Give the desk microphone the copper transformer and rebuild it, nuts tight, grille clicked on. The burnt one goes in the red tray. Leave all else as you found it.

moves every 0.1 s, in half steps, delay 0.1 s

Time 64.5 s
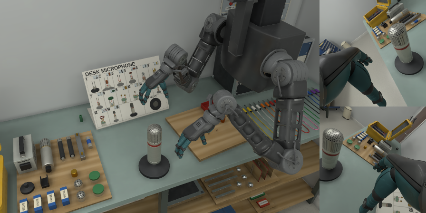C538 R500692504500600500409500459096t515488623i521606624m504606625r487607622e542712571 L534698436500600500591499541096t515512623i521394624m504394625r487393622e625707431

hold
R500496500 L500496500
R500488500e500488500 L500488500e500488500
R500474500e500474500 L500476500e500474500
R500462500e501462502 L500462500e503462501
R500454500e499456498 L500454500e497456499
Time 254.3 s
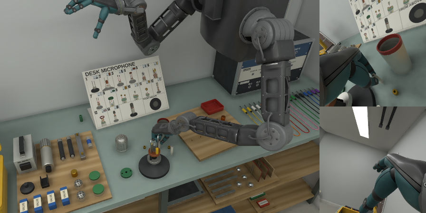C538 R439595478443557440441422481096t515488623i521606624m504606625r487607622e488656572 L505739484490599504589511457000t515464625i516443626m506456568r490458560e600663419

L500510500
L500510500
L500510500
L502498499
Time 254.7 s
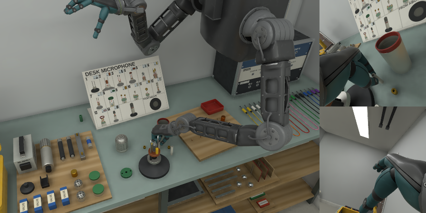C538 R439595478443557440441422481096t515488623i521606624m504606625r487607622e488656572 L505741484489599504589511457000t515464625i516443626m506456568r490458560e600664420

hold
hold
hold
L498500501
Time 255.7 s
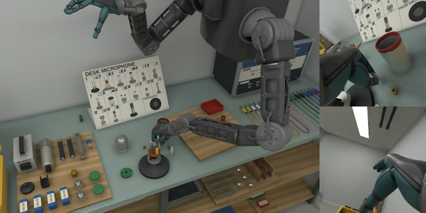C538 R439595478443557440441422481096t515488623i521606624m504606625r487607622e488656572 L505741484490599504589511457000t515464625i516443626m506456568r490458560e600664420

Lm500500502r500501503
Lm500500502r500501504
Lt500501500m500500502r500501504
Lm500500502
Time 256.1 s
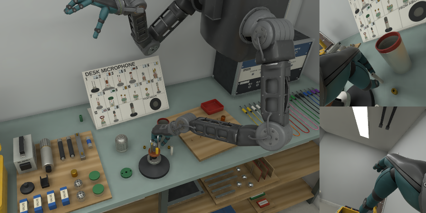C538 R439595478443557440441422481096t515488623i521606624m504606625r487607622e488656572 L505741484490599504589511457008t515470625i515437626m506456570r490459563e600664420

Lm500500502
L500494500m500500502r500500501
L502478499m500500502
L501456497500502500500
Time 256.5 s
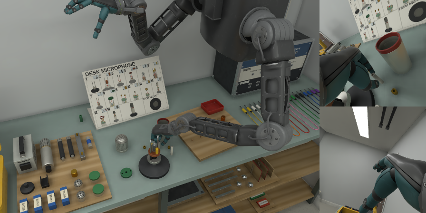C538 R439595478443557440441422481096t515488623i521606624m504606625r487607622e488656572 L505739484489599504589511457009t515470625i515437626m507456573r490459566e600663419

L500430496499508498500
L498410490499514496500m500501501
L495400482498520494500
L496398472498524494500
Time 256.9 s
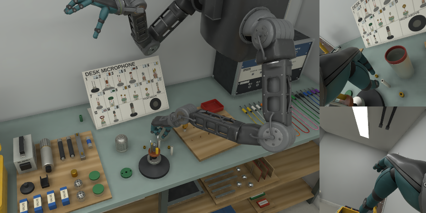C538 R439595478443557440441421481096t515488623i521606624m504606625r487607622e488656572 L505725482491600504587510451009t515470625i515437626m507456574r490459566e598659413

L492400462497526493500
L489406449497524493500
L485416439495524493500
L485430428496524495500
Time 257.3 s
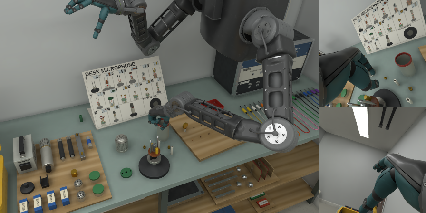C538 R438595478443557440441421481096t515488623i521606624m504606625r487607622e488656572 L503705474496600503578505437009t515470625i515437626m507457574r490459566e592646400

L483448423496524495500
L484472429498518494500
L487502449499512496500
L491522471499508498500
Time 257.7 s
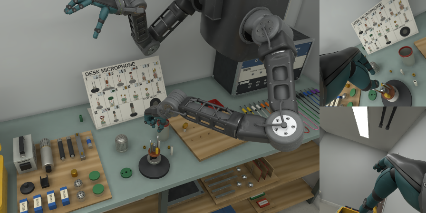C538 R438595478443557440441421481096t515488623i521606624m504606625r487607622e488656572 L500697458499600500567501426009t515470625i515437626m507457574r490459566e590634392

L498528488
L499520496
L500512500
hold
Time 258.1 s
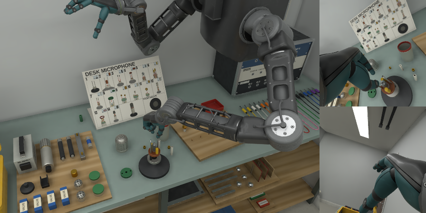C538 R439595478443557440441422481096t515488623i521606624m504606625r487607622e488656572 L499701457499600500566501425009t515470625i515437626m507457574r490459566e590634392

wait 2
Li500498500
Lt500508502i500489502m499499507r500501504
Lt500523502i500475502m498489531r499501522
Lt500535499i503465499m497462547r498477548
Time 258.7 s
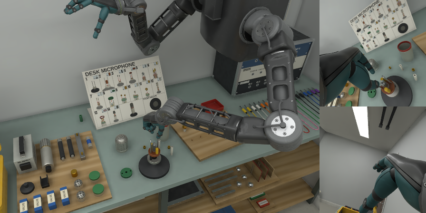C538 R439595478443557440441422481096t515488623i521606624m504606625r487607622e488656572 L499701457499600500566501425023t515479627i515425628m506456585r490462573e590635393

Lt500534496i504470496m498447541r497442550
Li506482496m499450520r499440532
Lm501472503r499456508
Lm501486499r500482498
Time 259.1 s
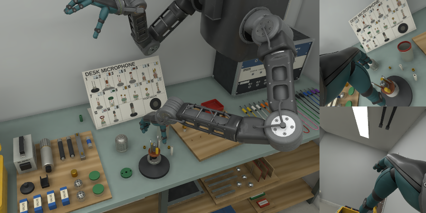C538 R439595478443557440441422481096t515488623i521606624m504606625r487607622e488656572 L499701457499600500566501425096t515511623i520396624m504402626r488406623e590635393

Lr500492498
Lm500497500r500496499
hold
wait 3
L498510501t500487502i500510502m500508500r500507500
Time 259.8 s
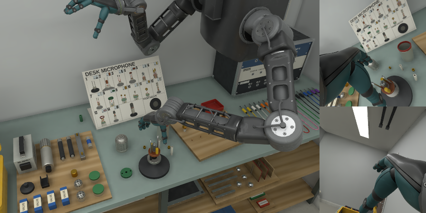C538 R439595478443557440441422481096t515488623i521606624m504606625r487607622e488656572 L499701457499600500566501425096t515512623i521395624m504394625r487393622e590635393

L498524501499500498500t500482502i500517502m500512500r500512500
L499544503m500512500r500512500
L499558503t500495500i500504500m500511500r500512500
L500568500t500498500i500502500m500505500r500505500
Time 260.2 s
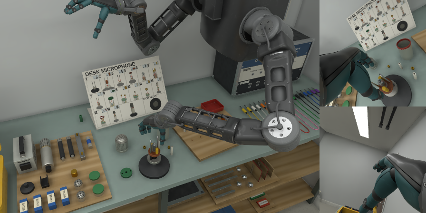C538 R439595478443557440441422481096t515488623i521606624m504606625r487607622e488656572 L499707457500600500566500425073t515496625i521411626m504406625r488405622e589637394

L500572500t500499500i500499500m499500500r500504500
L499568498t500494500i500502500m500499500
L498560501t500499500m500502500
L500544500t500497500r500501500e490510508
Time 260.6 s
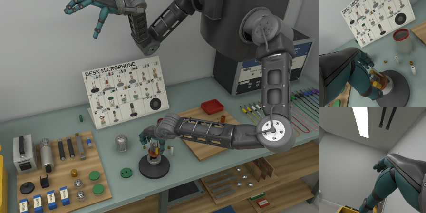C538 R439595478443557440441422481096t515488623i521606624m504606625r487607622e488656572 L499723457500600500566500425068t515492625i521411626m504409625r488411622e587643398

L500526500t500502500e493504505
L499510498
hold
hold
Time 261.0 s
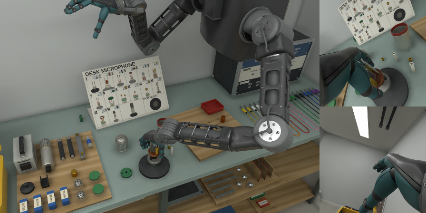C538 R439595478443557440441422481096t515488623i521606624m504606625r487607622e488656572 L499726457500600500566500425068t515494625i521411626m504411625r488411622e586643399

hold
Lt500496500i500503500m500505500r500505500
hold
Li500503500m500505500r500505500
Lt500496500i500504500m500505500r500505500
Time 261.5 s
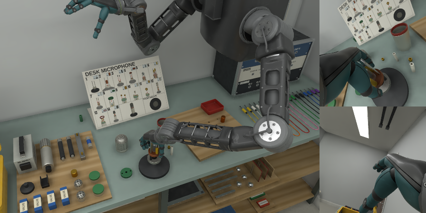C538 R439595478443557440441422481096t515488623i521606624m504606625r487607622e488656572 L499726457500600500566500425061t515491625i521414626m504416625r488416622e586643399

Lt500496500m500505500r500505500
Lt500496500i500504500m500505500r500505500
Lt500496500i500504500m500505500r500505500
Lt500496500i500504500m500505500r500505500
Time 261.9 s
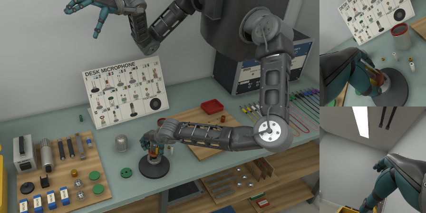C538 R439595478443557440441422481096t515488623i521606624m504606625r487607622e488656572 L499726457500600500566500425052t515487625i521418626m504421625r488421622e586643399

Lt500496500i500505500m500505500r500505500
Lt500501500i500505500m500499500r500505500
Li500506500m500499500r500505500
Lt500497500i500502500m500502500r500503500
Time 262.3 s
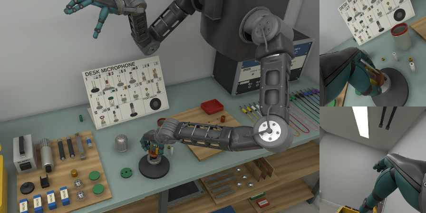C538 R439595478443557440441422481096t515488623i521606624m504606625r487607622e488656572 L499726457500600500566500425049t515487625i521423626m504423626r488427622e586643399

Lt501490499i500504499m500504499r500501500
Lt501484498i499506499m500505499
Lt501484498i499508499m500505499
Lt501484498i499509499m500506499r500501500
Lm500507499
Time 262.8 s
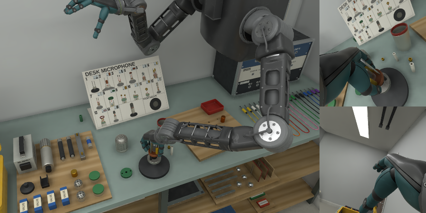C538 R439595478443557440441422481096t515488623i521606624m504606625r487607622e488656572 L499726457500600500566500425046t515484624i521423626m504423625r488429622e586643399

Li500510498
hold
hold
L500484500
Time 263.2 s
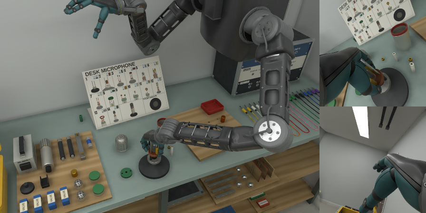C538 R439595478443557440441422481096t515488623i521606624m504606625r487607622e488656572 L499726457500600500566500425046t515485625i521424626m504424626r488430622e587643399

L500468500
L499448498
L500438500
L500432500
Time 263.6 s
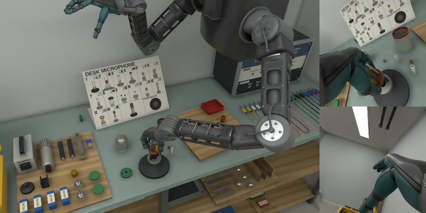C538 R439595478443557440441422481096t515488623i521606624m504606625r487607622e488656572 L499720457500600500566500425046t515485625i521424625m504424626r488430622e587641397

L501432497
L500432500
L501432502t500484497
L496436512
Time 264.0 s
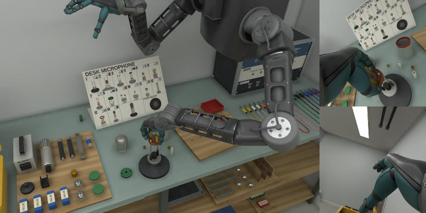C538 R439595478443557440441422481096t515488623i521606624m504606625r487607622e488656572 L499706457500600500566500425046t515484625i521424625m504424626r488430622e589637394

L489448528
L476470554
L469494574500498500500
L465520588
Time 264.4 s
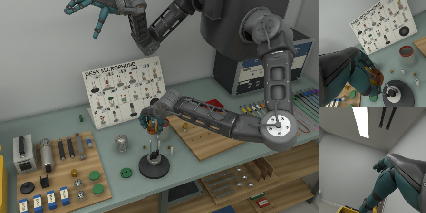C538 R439595478443557440441422481096t515488623i521606624m504606625r487607622e488656572 L496696464500600500566500425046t515484624i521424625m504424626r488430622e582638396

L462538590500498500500
L464552589500498500500
L464558585500496500500e446548559
L468566579
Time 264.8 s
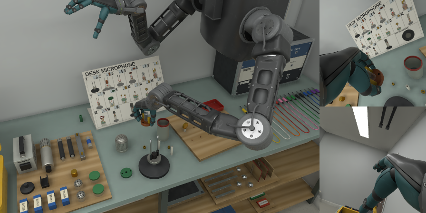C538 R438595478443557440441422481096t515488623i521606624m504606625r487607622e488656572 L489703480501600500567499426046t515484624i521424625m504424626r488430622e573647404

L468572572501498502500
L473580568501498502500
L475586563
L478592554501498502500
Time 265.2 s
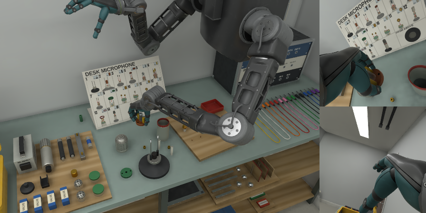C538 R439595478443557440441422481096t515488623i521606624m504606625r487607622e488656572 L483720497501600500568499427046t515484624i521424625m504424626r488430622e563657421

L481594546501498502500
L489594532500498500500
L491586521
L495564508
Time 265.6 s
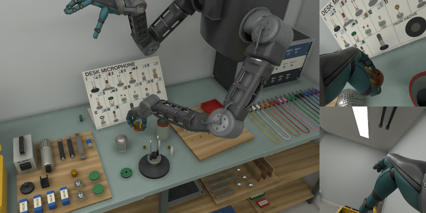C538 R439595478443557440441422481096t515488623i521606624m504606625r487607622e488656572 L479736505501600500569500428046t515484624i521424625m504424626r488430622e560662431

L499540503501498502500
L499516498
L501506497
hold
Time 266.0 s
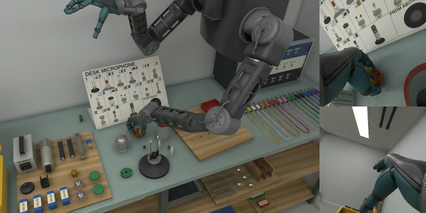C538 R439595478443557440441422481096t515488623i521606624m504606625r487607622e488656572 L479746507500600500570500428046t515484624i521424625m504424626r488430622e559664436

hold
L500500500
L500504500
L500508500
L500510500
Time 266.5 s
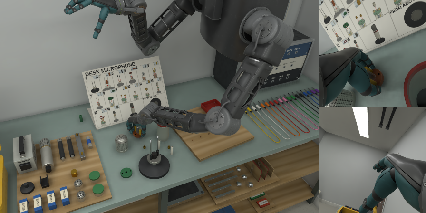C538 R439595478443557440441422481096t515488623i521606624m504606625r487607622e488656572 L479746506500600500570500428046t515484624i521424625m504424626r488430622e559664436

L500508500
L500508500
L501510502
L501508502
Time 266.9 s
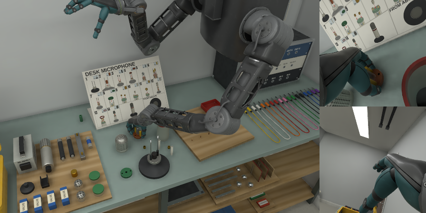C538 R439595478443557440441422481096t515488623i521606624m504606625r487607622e488656572 L479748506500600500570500428046t515484624i521424625m504424626r488430622e559664436

L498506501
hold
L500500500
hold
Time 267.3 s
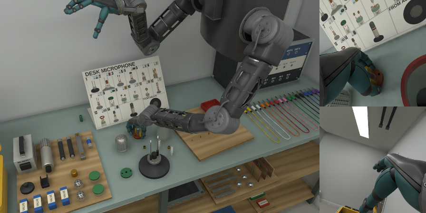C538 R439595478443557440441422481096t515488623i521606624m504606625r487607622e488656572 L479749506500600500570500428046t515485624i521424625m504424626r488430622e559664437

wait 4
Lt501486498i499508499m501506498
Lt500494499i500504499m500503499
Lt500501500i500499500m500499500
Lt500502500i500497500m500497500r500497500
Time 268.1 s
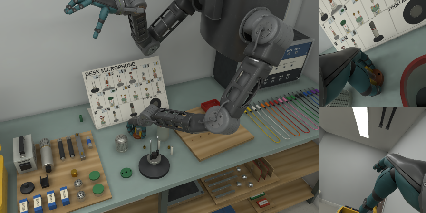C538 R439595478443557440441422481096t515488623i521606624m504606625r487607622e488656572 L479749506500600500570500428047t515486624i521424625m504424625r488430622e559664437

Lt500504500i500495500m500495500r500495500
Lt500511500i500488500m500487500r500484500
Lt500509500i500490500m500489500r500484500
Lt500505500m500493500r500487500
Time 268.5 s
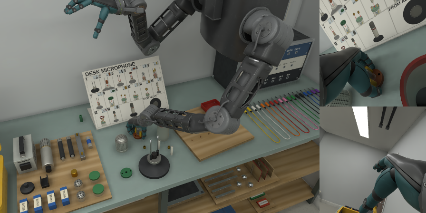C538 R439595478443557440441422481096t515488623i521606624m504606625r487607622e488656572 L479749507500600500570500428057t514490624i521418625m504418625r488424622e559664437

Lm500498500
L499488498
L499472498
L499448498m500501500
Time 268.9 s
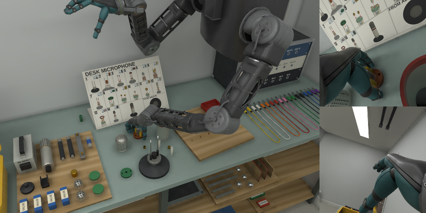C538 R439595478443557440441422481096t515488623i521606624m504606625r487607622e488656572 L479748506500600500570500428069t514495624i521411625m504411625r488411622e559664436

L500428500
L500422500t501499500
L503428501
L502452499
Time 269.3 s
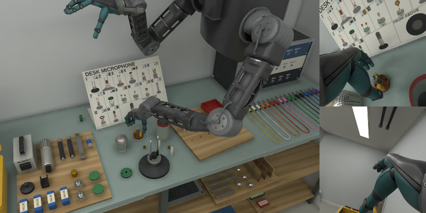C538 R439595478443557440441422481096t515488623i521606624m504606625r487607622e488656572 L479736506500600500570500428069t515495624i521411625m504412625r488411622e560662432

L500478500
hold
hold
hold
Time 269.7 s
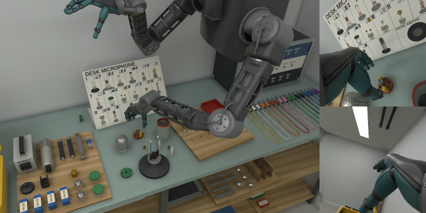C538 R439595478443557440441422481096t515488623i521606624m504606625r487607622e488656572 L479729506500600500570500429068t515495624i521411625m504412625r488411622e560661430

hold
Lt500503501i500497501m500498500r500503500
Lt500509500i501491500m501493500r500522494
Lt500514499i502487499m502487500r501540476
Lt500514498i502487498m502485500r502543454
Lm502489500r502526453
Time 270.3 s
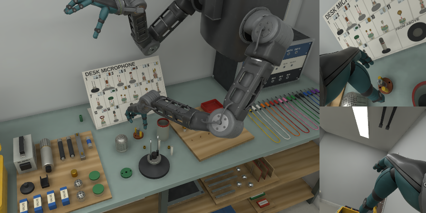C538 R439595478443557440441422481096t515488623i521606624m504606625r487607622e488656572 L479729506500600500570500429089t515505624i523400625m505402626r488444607e560661430

hold
hold
Lr500500496
hold
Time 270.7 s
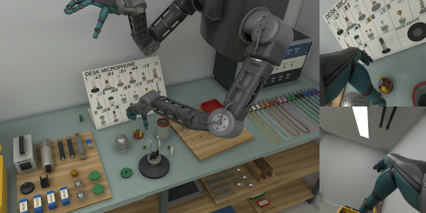C538 R439595478443557440441422481096t515488623i521606624m504606625r487607622e488656572 L479729506500600500570500429096t515512623i523395624m507394626r490460567e560661430

hold
L501488497t500488501i500510501m500507499
L502472495501502497500t500483501i500516501m500511499
L506454483506502493500t500485501i500515501m500511500
L509442469509502490500t500487500i500513500m500513500
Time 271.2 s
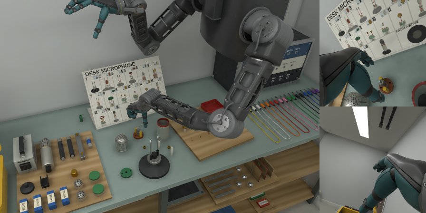C538 R439595478443557440441422481096t515488623i521606624m504606625r487607622e488656572 L480724505502600502569500428075t515497624i523409625m507404625r490460566e560660427

L514436454512502487500t500486500i500512500m500513500
L519434443513502484500t500487500i500512500m500512500
L522438436515502483500t500489500i500511500m500512500
L525442431515502483500t500498500i500505500m500512500
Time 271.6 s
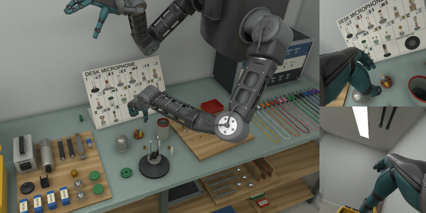C538 R439595478443557440441422481096t515488623i521606624m504606625r487607622e488656572 L483713497510599510569500427049t515484624i523422625m507418625r490460566e562656419

L525446426515502483500t500498500i500504500m500505500
L526450423515504483500t500498500m500504500
L527456421515504483500i500502500m500501500
L529460420514502482500m500502500
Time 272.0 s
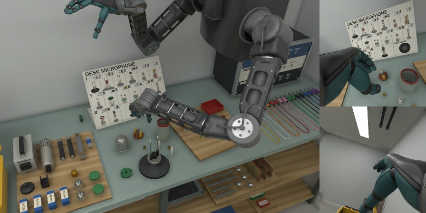C538 R439595478443557440441422481096t515488623i521606624m504606625r487607622e488656572 L488702482521596520567500426039t515480624i523427625m507426625r490460566e568649408

L530466418514502482500t500496500i500502500m500502500
L529472418513502484500t500499500i501500500m500501500
L526482423513502484500i500499500e526474473
L524492433512502487500i500499500
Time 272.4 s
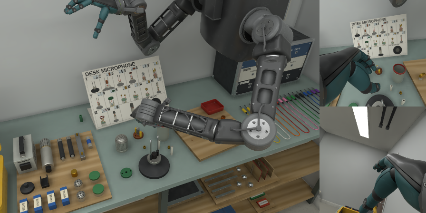C538 R439595478443557440441422481096t515488623i521606624m504606625r487607622e488656572 L495695464533590530567500425035t515478624i524428625m506428625r490460566e577642399

L517506449507502491500
L513518467504502494500
L505522485
L502520495
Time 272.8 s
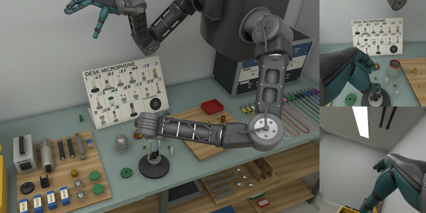C538 R439595478443557440441422481096t515488623i521606624m504606625r487607622e488656572 L498697456537587533566500425035t515478624i524428625m506428625r490460566e579642398

L500514500
hold
hold
hold
L500510500
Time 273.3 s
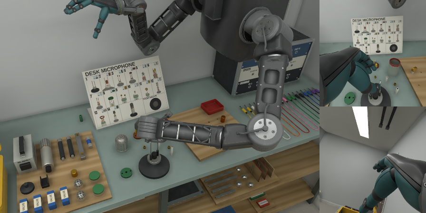C538 R439595478443557440441422481096t515488623i521606624m504606625r487607622e488656572 L498699456537587533566500425035t515478624i524428625m506428625r490460566e579642399

L500522500
L500544500
L498560501500498500500
L498570501
